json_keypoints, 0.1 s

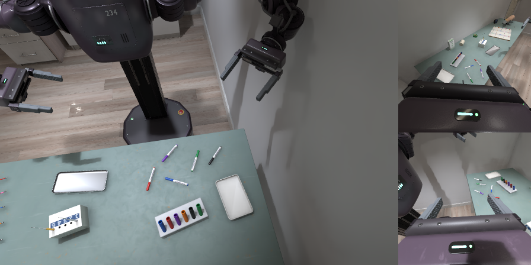R 365 -163 1084, 7 93 -37, 100 -8 -1, 110. L 467 386 1125, 60 -71 -38, -78 -62 -7, 110. Camera 829 227 1554, -48 5 -88, 15 99 -3
{"right": {"points": [357.0, -274.2, 1127.8, 300.4, -157.8, 1084.4, 430.0, -167.9, 1082.9]}, "left": {"points": [395.5, 471.2, 1170.5, 416.2, 345.9, 1120.5, 517.7, 426.6, 1129.3]}}

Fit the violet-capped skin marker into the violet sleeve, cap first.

{"right": {"points": [356.2, -274.5, 1128.3, 299.7, -158.1, 1085.0, 429.3, -168.3, 1083.6]}, "left": {"points": [392.3, 435.1, 1154.4, 428.4, 324.9, 1100.1, 497.9, 381.7, 1105.4]}}
